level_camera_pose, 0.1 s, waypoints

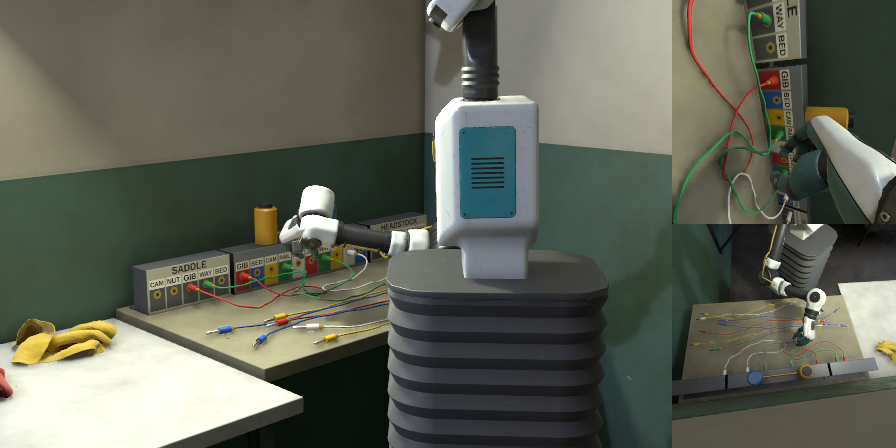R -76 522 2202, 34 73 59, -87 0 50, 12, tips 15 27 124, 15 65 126, 7 44 75, -10 40 66, -21 39 59. Base. Camera 1442, 0 20 98, 100 1 0
R481631800534573559413500550012t500500500i500500500m500500500r500500500l500500500 B500500500

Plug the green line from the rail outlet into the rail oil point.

R481631800534574559413500550013i500501500r500500499l500500499 B494491495
